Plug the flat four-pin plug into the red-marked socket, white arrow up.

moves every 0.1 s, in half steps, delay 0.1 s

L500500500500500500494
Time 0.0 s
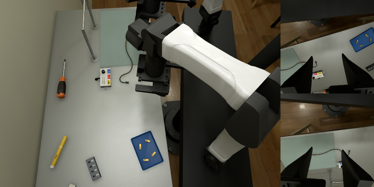C567 R520640380502600500491501400075 L522640318499600500491500400075

L487510510500498500500
L466528525501494498483
L443550542503490499500
L423566553503488499473
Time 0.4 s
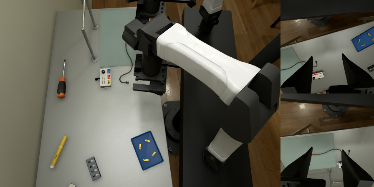C567 R520640380502600500491501400075 L519644321500600500493500400075

L417576557503486499500
L416578559501486498471
L420580556501486498500
L422582555503488499500
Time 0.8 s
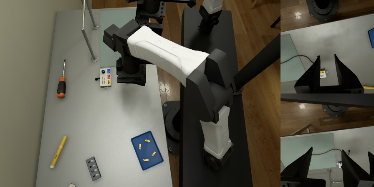C567 R520640380502600500491501400075 L503658332501600501502501400037

L430580547501488498500
L439576540501488498500
L455562532501490496500
L473546519501492496500
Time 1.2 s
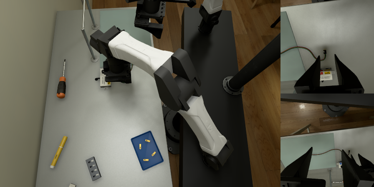C567 R520640380502600500491501400075 L490673341501600502510502401037

L485530511501494498500
hold
L497506501
hold
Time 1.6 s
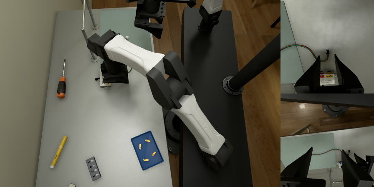C567 R520640380502600500491501400075 L487677343502600503513502401037

L497504501500500500494
L498516499
L498530493499504497497
L504542491
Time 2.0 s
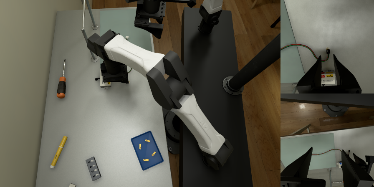C567 R520640380502600500491501400075 L487678343501600503512503401028

L503542493499504497496
L502534494499502497500
L501526498
L499518497
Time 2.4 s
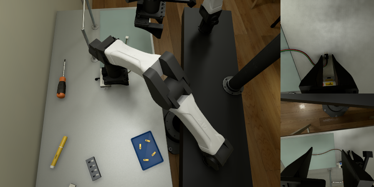C567 R520640380502600500491501400075 L487684342503600502510502400024

L499512497
hold
L501510498500500500476
hold
hold
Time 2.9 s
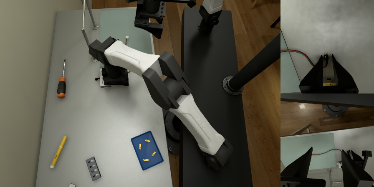C567 R520640380502600500491501400075 L487685343502600502510502400020

hold
hold
hold
L503502497496524499500
L504494500497552501500
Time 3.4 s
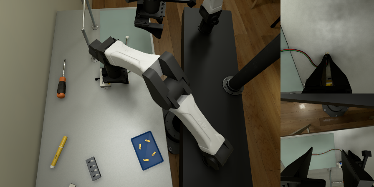C567 R520640380502600500491501400075 L487685343502600503508503400009

L497494501499580502500
L495498502501600503500
L491502505502610501500
L494502504502612501500
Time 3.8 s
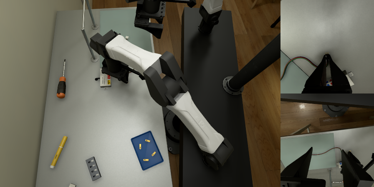C567 R520640380502600500491501400075 L487684343502600502452503412009

L492504503500610500500
L490504503499612502500
L486502507501612503500
L486498509503610503500
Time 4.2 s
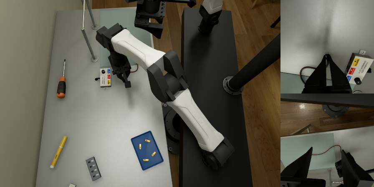C567 R520640380502600500491501400075 L484684344502600502405502470009

L486498509503606503500
L483496510503596503500
L485498511503574503500
L487500510503552503513
